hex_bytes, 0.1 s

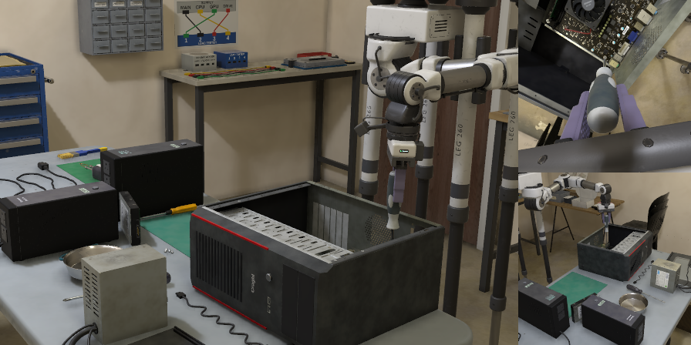R 297 492 1535, -2 100 -1, 8 1 100, 31. Base. Camera 731, 0 28 96, 100 -1 0

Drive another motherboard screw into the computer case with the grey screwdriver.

80780980480F7F9541CDA800800800
